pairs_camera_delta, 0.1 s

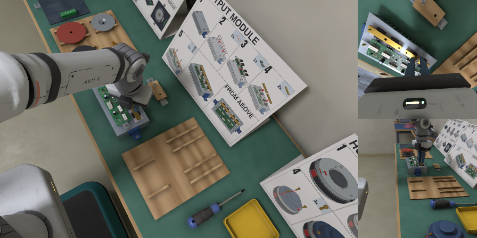R -142 -37 731, -11 40 91, 95 32 -3, 13. Camera 1581, 11 -40 -91

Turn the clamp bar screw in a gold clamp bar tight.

position x=+0 y=-1 z=-2 rotation rx=+3.2 ry=-11.2 rz=-26.1
